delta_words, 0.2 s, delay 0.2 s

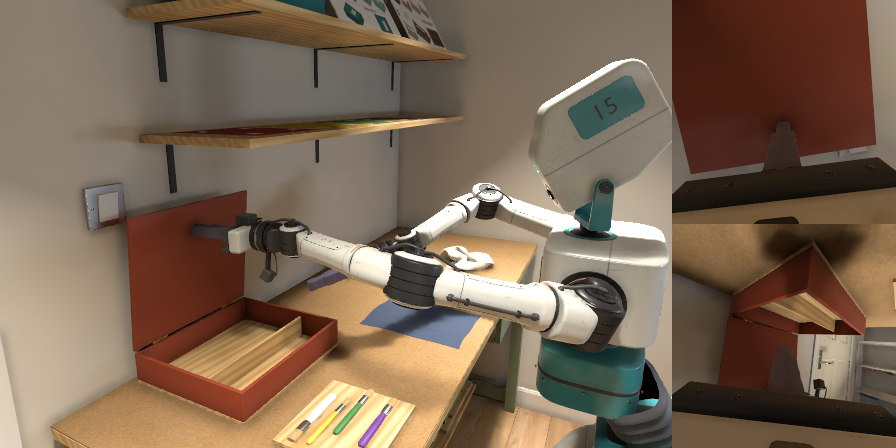R -60 434 1107, -93 33 -19, 21 0 -98, 0. L -318 284 1072, -89 3 45, -45 0 -89, 0. Base. Camera 596, 0 25 97, 100 1 0

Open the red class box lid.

R right 0 L left 8 up 1 away 6 tipleft 1 open 2 B500500500
